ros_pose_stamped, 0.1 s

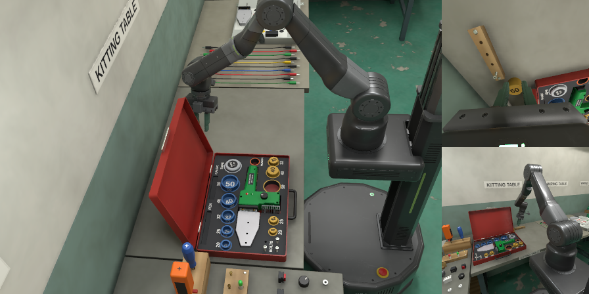R 627 -12 91, 5 29 -96, -98 18 0, 26. Base. Camera 313 1118 1191, 15 -68 -72, -99 -12 -9
pose: {position: {x: 0.6267, y: -0.0117, z: 0.0913}, orientation: {x: -0.634, y: 0.759, z: 0.097, w: 0.114}}
gripper: {position: 0.0263}
base: {forward: 0.0000, left: 0.0000, turn_left: 0.000}

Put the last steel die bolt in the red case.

pose: {position: {x: 0.6659, y: -0.0191, z: 0.0883}, orientation: {x: -0.634, y: 0.758, z: 0.098, w: 0.120}}
base: {forward: -0.0001, left: 0.0001, turn_left: 0.000}
